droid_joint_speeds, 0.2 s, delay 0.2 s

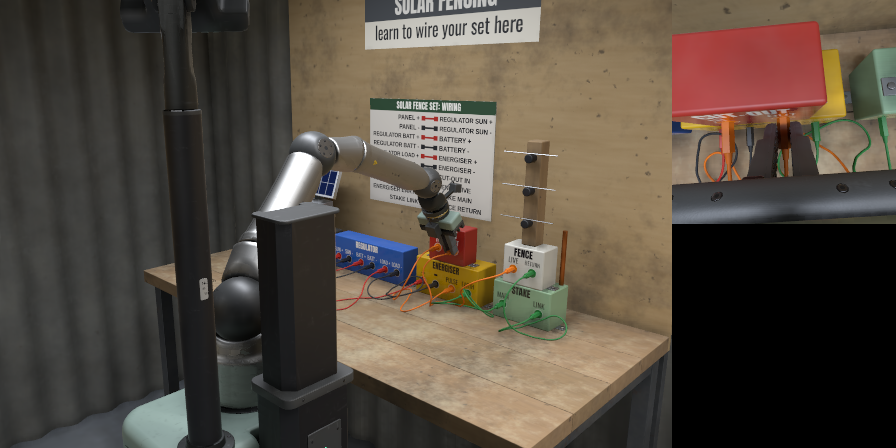R joints 64 46 -33 73 31 39 -12, 120 -731 161, 0 -49 -87, -100 -1 0, 12. Torso joints 486. Base. Camera -844 588 630, 71 -66 -24, -68 -73 -1

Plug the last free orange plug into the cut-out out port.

[0.00, -0.01, -0.01, -0.01, -0.01, 0.02, 0.01, 0.72, 0.000, 0.000, 0.000, 0.00]
